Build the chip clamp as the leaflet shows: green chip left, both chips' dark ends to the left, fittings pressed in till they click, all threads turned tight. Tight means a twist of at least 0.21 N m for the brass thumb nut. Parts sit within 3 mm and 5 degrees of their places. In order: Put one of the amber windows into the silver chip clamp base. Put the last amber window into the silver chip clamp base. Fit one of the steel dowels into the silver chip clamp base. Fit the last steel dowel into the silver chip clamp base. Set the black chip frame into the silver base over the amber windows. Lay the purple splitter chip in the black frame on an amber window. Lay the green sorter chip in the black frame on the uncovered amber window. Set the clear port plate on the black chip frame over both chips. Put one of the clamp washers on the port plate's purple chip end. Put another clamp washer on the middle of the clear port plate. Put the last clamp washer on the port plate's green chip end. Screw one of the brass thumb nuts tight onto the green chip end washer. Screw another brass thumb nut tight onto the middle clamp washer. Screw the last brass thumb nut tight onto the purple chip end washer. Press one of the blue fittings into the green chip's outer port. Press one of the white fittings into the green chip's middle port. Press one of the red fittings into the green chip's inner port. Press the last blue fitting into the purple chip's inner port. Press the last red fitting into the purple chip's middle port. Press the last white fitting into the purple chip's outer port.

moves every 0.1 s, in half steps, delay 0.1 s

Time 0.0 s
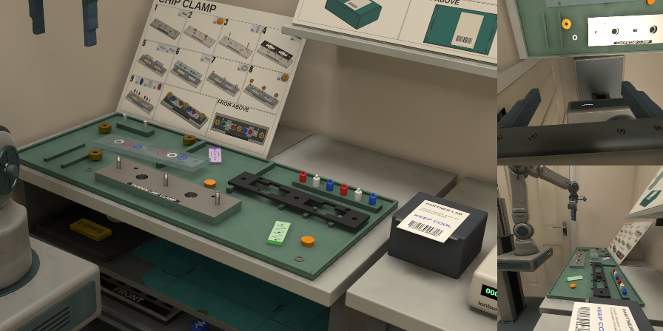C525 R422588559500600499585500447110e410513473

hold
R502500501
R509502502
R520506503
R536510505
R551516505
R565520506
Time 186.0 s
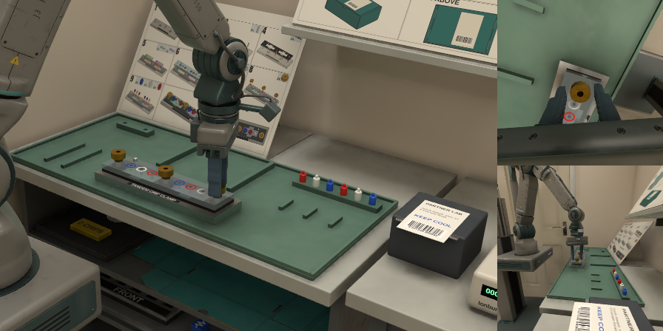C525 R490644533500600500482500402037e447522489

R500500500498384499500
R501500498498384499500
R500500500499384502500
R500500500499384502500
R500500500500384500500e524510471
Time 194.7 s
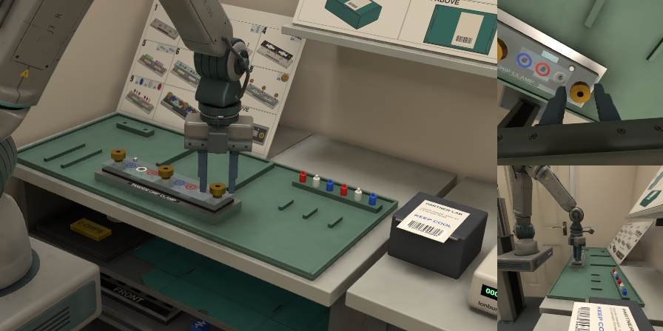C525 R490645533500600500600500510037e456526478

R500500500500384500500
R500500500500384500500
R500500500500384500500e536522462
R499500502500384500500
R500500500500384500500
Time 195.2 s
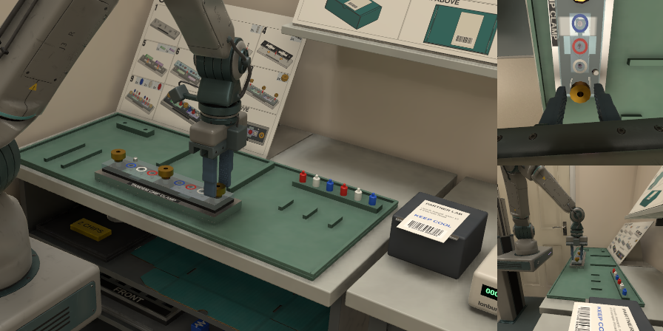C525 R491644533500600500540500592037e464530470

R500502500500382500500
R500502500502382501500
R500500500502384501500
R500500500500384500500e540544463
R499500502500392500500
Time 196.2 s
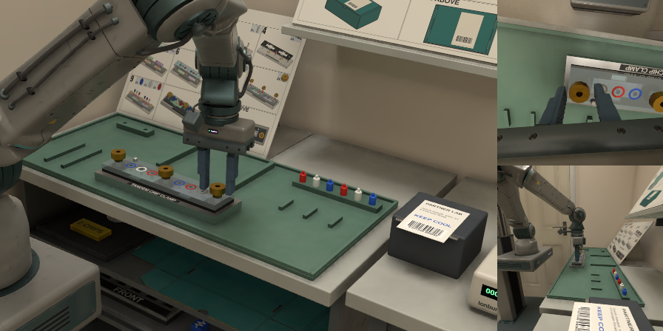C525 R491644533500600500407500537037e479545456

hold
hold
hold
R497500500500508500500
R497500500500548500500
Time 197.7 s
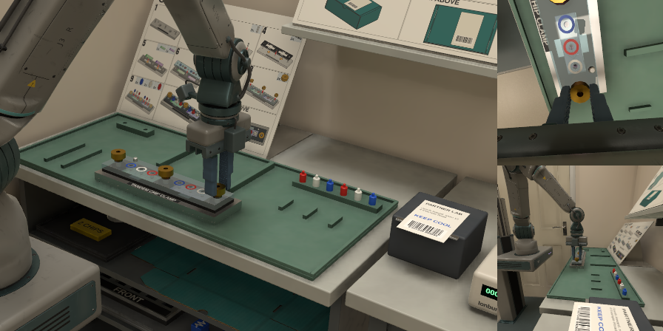C525 R491645533500600500564500576025e462528472

R500500500500622500500
R500500500500620500500
R500500500500620500500
R500500500500620500500
R500500500500620500500e482494521
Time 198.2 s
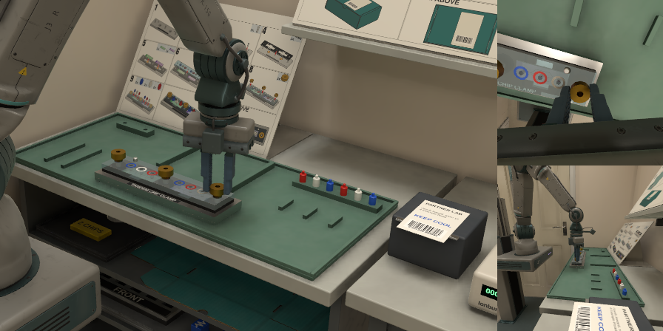C525 R490645533500600500594500466025e454525481

R500500500500620500500
R500500500500620500500
R500500500500620500500
R500500500500620500500
R500500500501620498500
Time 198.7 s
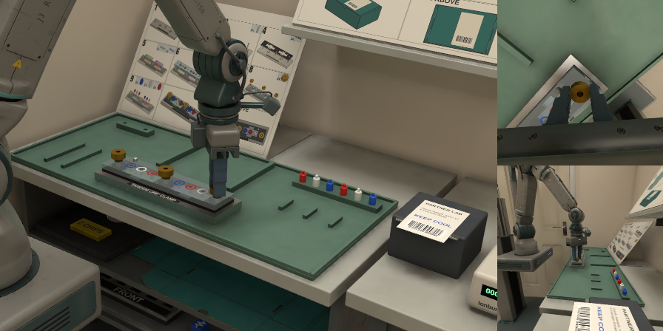C525 R490645533500600500512500401025e449523487

R500500500501620498500
R500500500501620498500e486498515
R500500500501622498500
R500500500503622500500
R500500500501620498500
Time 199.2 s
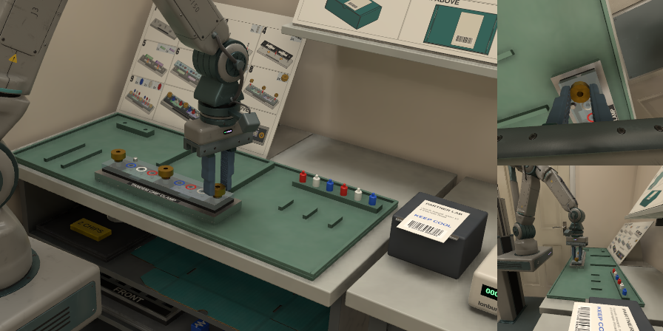C525 R490645533500600500417499445025e444523493

R498500499501620498500
R498500499501620498500
R498500499501620498500
R498500499500612500500e488500516
R498500499500572500500
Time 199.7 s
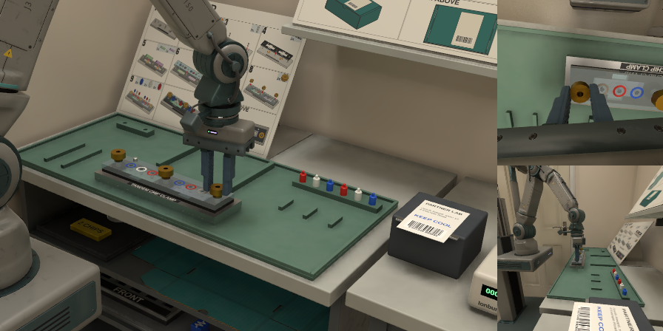C525 R490645533500600500408500539025e440523499

hold
hold
hold
R498500499500504500512
hold
hold
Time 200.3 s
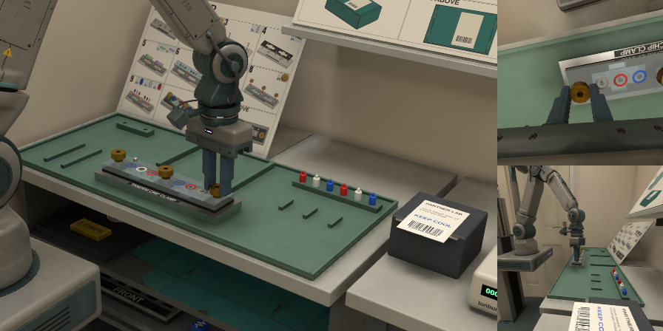C525 R490645533500600500425500566036e439523500

R500500500500500500500
hold
hold
R503480502500498500500
R509464504500492500480
R527468510500476500500
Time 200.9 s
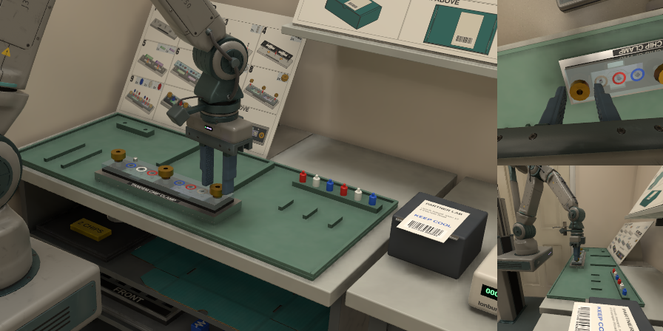C525 R490642533500600500424500565037e438522499

R552486521500458500500
R576498535500436500500
R593500542498420499500
R602500544498414499500
R602500544500412500500
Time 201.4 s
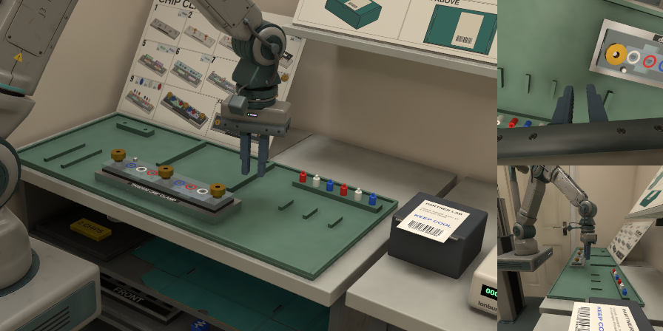C525 R505639540500600500403500526017e447526502

R602500544500412500500e583556509
R601500545500414500500
R595502543500418500500
R584506538500426500500
R560518527501448498500
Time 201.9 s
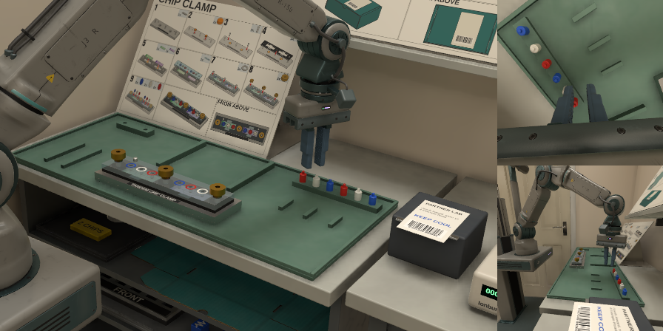C525 R534640553499600500417499444017e468542505

R536528515501470498500
R514522508501486498500
R503512502
hold
hold
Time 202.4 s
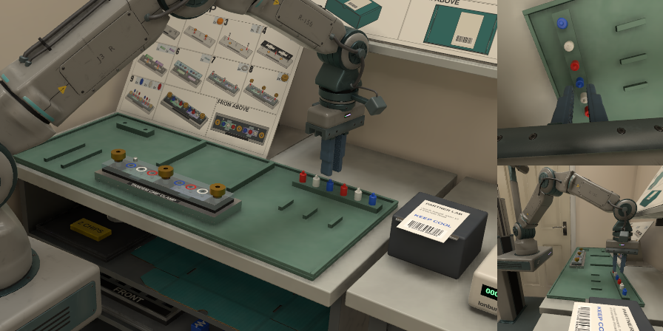C525 R541644555500600500430500428017e475551507

hold
R500510500
R500520500
R499524502
R500518500
R500510500
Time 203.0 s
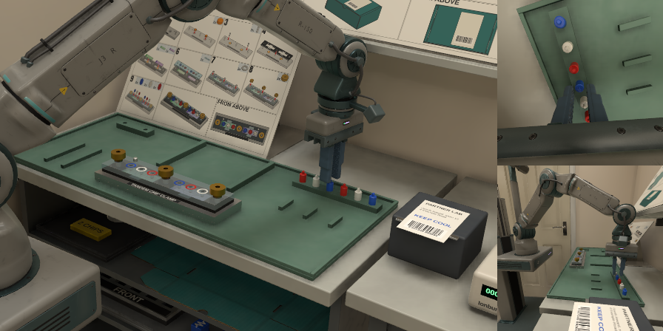C525 R541648556500600500430500429017e476552508

hold
hold
R500500500500500500483
hold
hold
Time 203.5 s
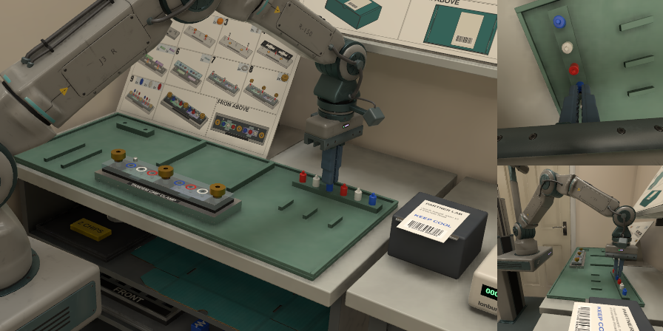C525 R541649556500600500430500429004e476553508

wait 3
R500472500
R500442500
R494426501
R482434501
R458454503500498500500
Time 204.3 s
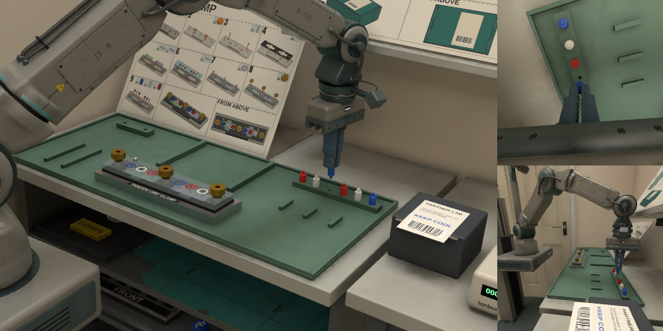C525 R540639556500600501430501429004e474549507

R429476505500496500500e459452485
R405492507499494502500
R394498505499494502500
R386500505500494500500
R385500507500494500500
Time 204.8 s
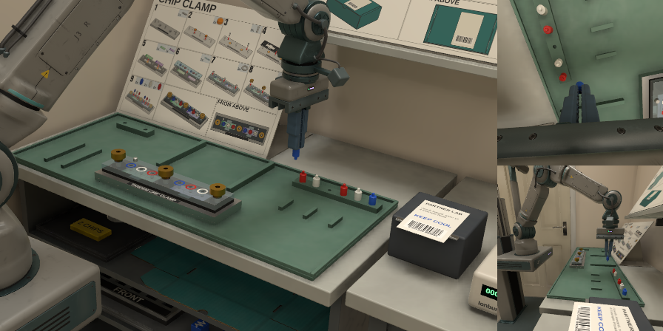C525 R521633557500600500433500426004e462536504

R385498507499494502500
R387500508500494503500
R387500508502492501500
R388500506500494500500
R388498506499494502500
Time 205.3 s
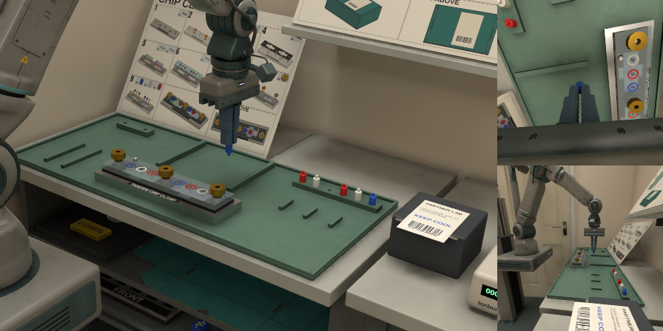C525 R491633559500600501437501422004e445525501

R387498508499494502500
R387500508500494500500e456480485
R390500507500494500500
R404506505502494501500
R420514503500496503500
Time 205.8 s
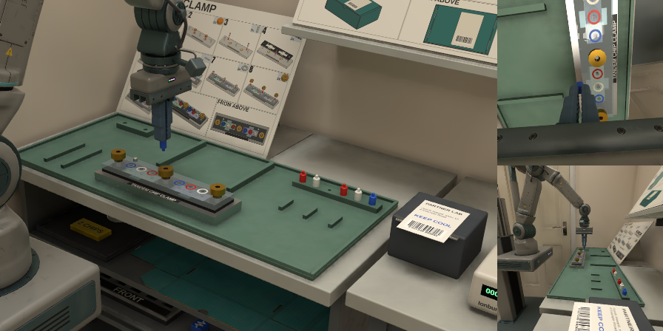C525 R461633560501600500442501419004e432519497

R450530503
R475540504500498500500
R492532501500498500500
R497514500
hold
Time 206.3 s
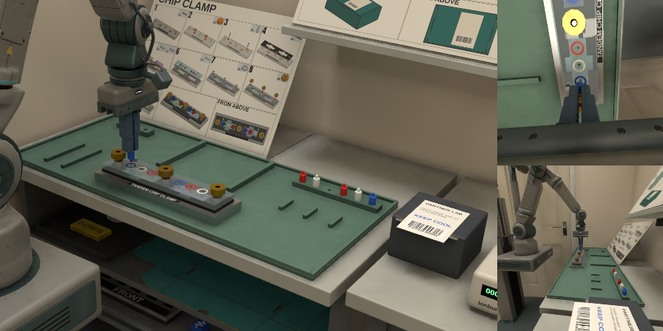C525 R448640561500600500444500417004e430520500

hold
hold
R501502498
R501504498
R500510500
R500512500
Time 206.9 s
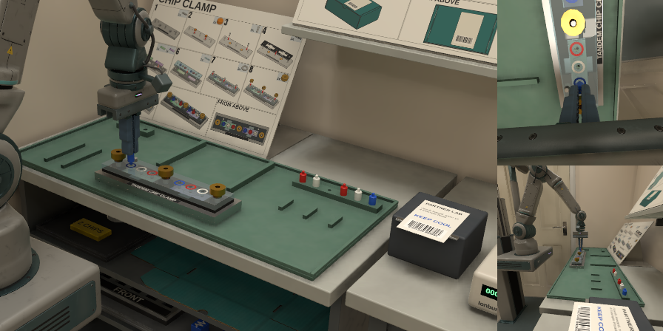C525 R448641561500600500444500417004e430520501

R500510500
hold
hold
hold
R500508500
R500518500
